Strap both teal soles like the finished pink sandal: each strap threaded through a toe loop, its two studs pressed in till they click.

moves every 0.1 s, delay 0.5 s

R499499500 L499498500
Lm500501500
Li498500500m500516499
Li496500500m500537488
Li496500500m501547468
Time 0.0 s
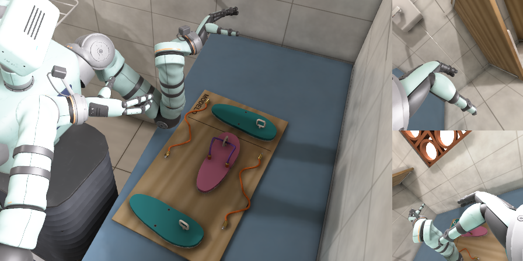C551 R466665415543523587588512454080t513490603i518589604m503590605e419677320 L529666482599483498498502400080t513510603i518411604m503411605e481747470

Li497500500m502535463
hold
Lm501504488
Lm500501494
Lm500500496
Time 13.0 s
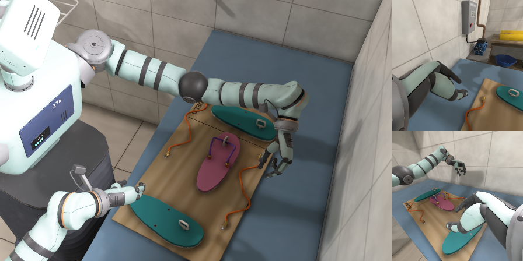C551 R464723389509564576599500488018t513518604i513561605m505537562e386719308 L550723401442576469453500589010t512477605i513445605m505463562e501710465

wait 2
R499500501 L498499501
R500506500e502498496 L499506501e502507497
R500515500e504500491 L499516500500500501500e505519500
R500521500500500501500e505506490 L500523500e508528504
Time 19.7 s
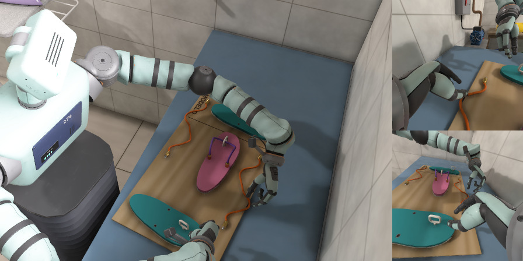C551 R506752371466584543579500562010t513523604i513556605m505537563e431722327 L545757397440575472458500591010t512477605i513445605m505463562e508719480

L497502500
L498500500
R499499500
Lt500494500i501505500
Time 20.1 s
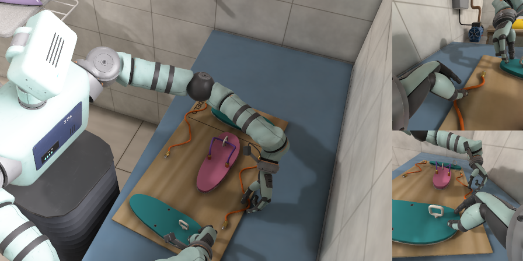C551 R505761372466584543579500562010t513523604i513556605m505537563e430728328 L542764396440576474459499591010t512477605i513445605m505463562e507725479

hold
Lt500493500i500505500
Lt499493499i500505500
Lt499493499i500505500
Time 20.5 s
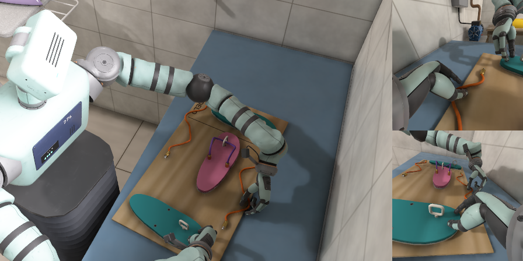C551 R505761372466584543579500562010t513523604i513556605m505537563e430728328 L542766396440576474459499591010t513477605i513445605m505463562e506726479

Lt499493499i501505500
Li501505500
R498498500 Lt499494499i501506499
L498499500t499494500i501506499
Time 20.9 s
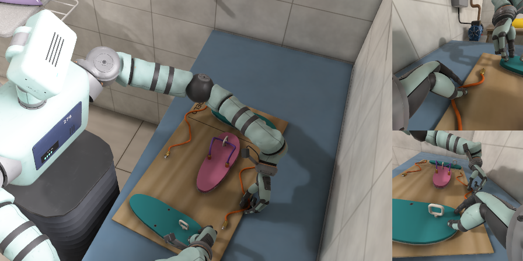C551 R505762372466584543579500562010t513523604i513556605m505537563e430728328 L542766396440576474459499591004t514474605i513449605m505463562e506726479

hold
Lt499492499i500502499
Lt500489496i501511496
Lt502473488i505526487m500500498
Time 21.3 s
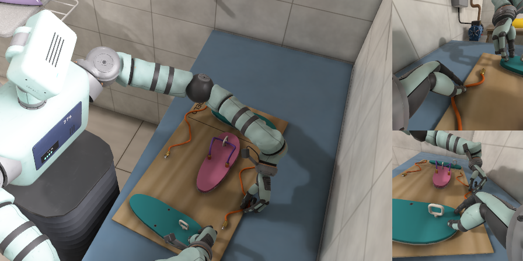C551 R505762372466584543579500562010t513523604i513556605m505537563e430728328 L542766396440576474459499591000t514468605i514454606m505463562e506726479

Lt505461477i509537475m500500497
Lt505457473i509539471
Li509536472m500500497
L498499500t505460476i508535474
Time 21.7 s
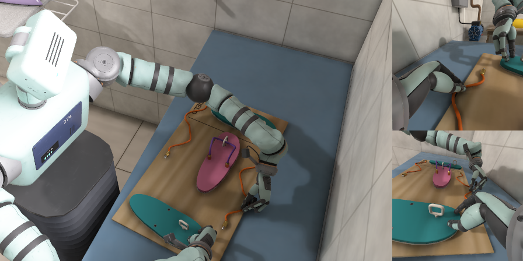C551 R505761372466584543579500562010t513523604i513556605m505537563e430728328 L542766396440576474459500591000t514466606i514456606m505463562e506726479

R499500500 L498495500t504466482i507530481m500500497
R499501500 L498489500t503470486i505525485
R499502500 L497480502t506473488i504521488m500500497
R499503500 L493472503t507482492i502511493m500500498
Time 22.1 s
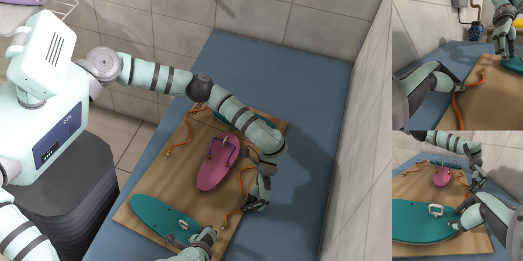C551 R505762372466584543579500562010t513523604i513556605m505537563e430728328 L542766396440576474459499591000t513465606i514459605m505463559e506726479

R498503500 L485469505t507485494i502509495m500500498
L476471507500501500500t507486495i502509495m500500498
L470479509499502501500t505506502i498490504m500501499
Rt498500500 L468489510498502503500t506506502m500502502
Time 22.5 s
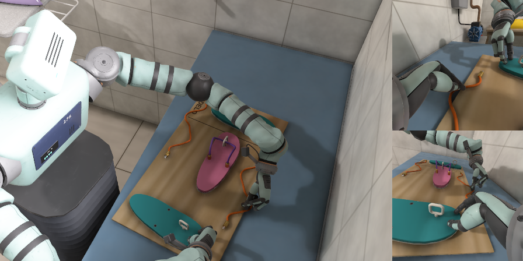C551 R505762372466584543579500562010t513523605i513555605m505537563e430728328 L541763396440576474459499591000t507457602i516469601m505462556e507725480

L470497508497501504500m500502504e496501520
L474503505496501505500i499494502m500501505
L480507500496500505500t506504501i500494502
L486508496497500504500m500500503
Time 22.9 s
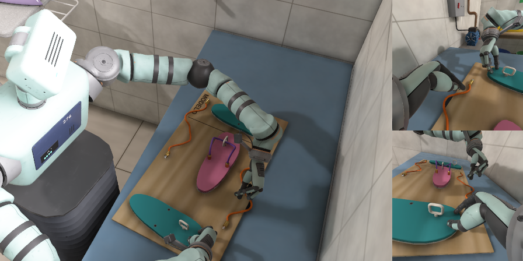C551 R505762372466584543579500562010t514523604i513555605m505537563e430728329 L533751399441576474460500592000t507457603i516467602m505461556e507719489

Rt497500500 L491507495t505500500i500496502m500500501
L495506496t505499500i500498501m500500499
Ri499501500 L498503498m500500497
L499500499499500500500i501498501
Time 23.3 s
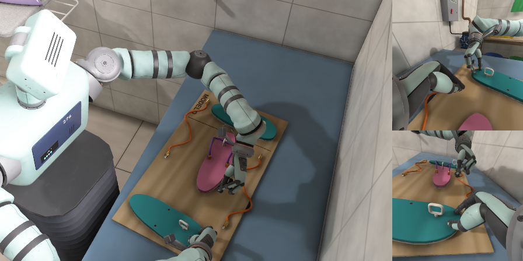C551 R505762372466584543579500562010t514523604i513555605m505537563e430728329 L521751401436571471461502592000t506460603i515464603m505463560e505719499

Li501497501m500500498
Lt504504501i500493502m500500501
Rt496500500 Lm500500502
Lt503500500i500497501m500500501
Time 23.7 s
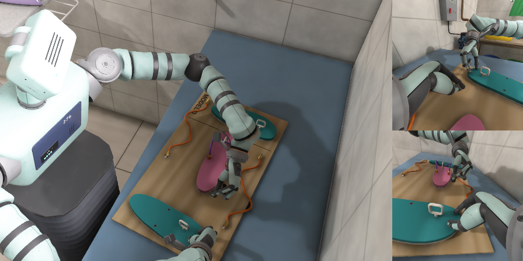C551 R505762372466584543579500562010t514523604i513555605m505537563e430728329 L518754400434569470461503592000t507460602i516464603m505463561e504723499

Lt503500500m500500499
Ri499501500 Li501498501m500500498
L500499499
hold
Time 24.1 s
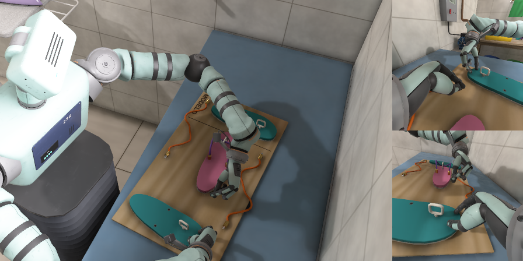C551 R505762372466584543579500562010t513523604i513555605m505537563e430728329 L518754400434569469461504592000t508460602i516463603m505463559e504723499

L500499499m500500499
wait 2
Rt495500500 L506499498t502502500i501498501
L513498497t502505501i501495502m500500501
L522498496501501499500t501513502i500488504m500500503
L529500495t501518502i499482503m500500504
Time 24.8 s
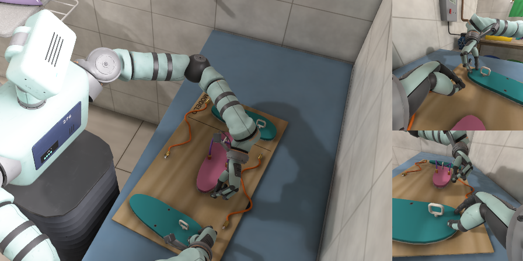C551 R505762372466584543579500562010t513523604i513556605m505537563e430728329 L518755399434569469461504592000t508459602i517463603m505463558e504723499

Rt495499500 L532502493502503498500i499484502m500500504
L531504493503505496500t502509501i499491500e504502458
L527506494503505495500i499496500e501503457
L521507495504505495500i499499499e499500458
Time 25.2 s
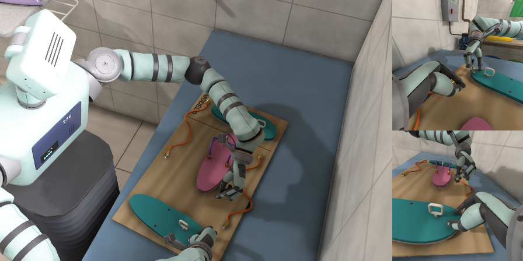C551 R505762372466584543579500562010t513523605i512556605m505537563e430728329 L523754399434569470461503592000t508461601i518461604m505463558e505724497

L514505497503504496500t501500500e498497464
L508503498502503498500i498500499e497496473
L503501499t501499500e498498483
Rt494499499i500501500 L500500500501500499500i498500500e499501492
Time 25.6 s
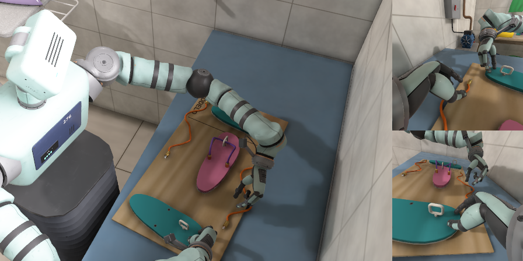C551 R505762372466584543579500562010t513523605i512556605m505537563e430728329 L537756396435572475467502594011t510477604i517444607m505463562e507724483

hold
Lt501500501i499501500
Ri500501501
Rt498503500i500498500m500500499
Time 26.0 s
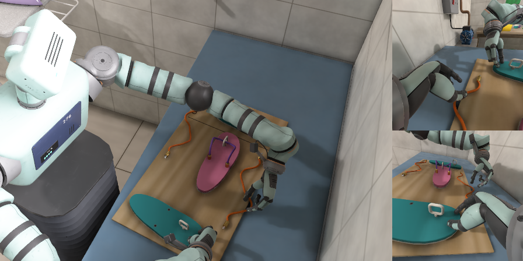C551 R505762372466584543579500562010t513523605i512556605m505537563e430728329 L543759395436575482472500596012t511478604i515444606m505463563e506723468

Rt500509498i501492498m500500497 Li499500500
Rt501514497i502487496
R498503501t500511497i501490497m500500497
Rt498497501i499507502m500500502 L498499501
Rt497492502m500500502
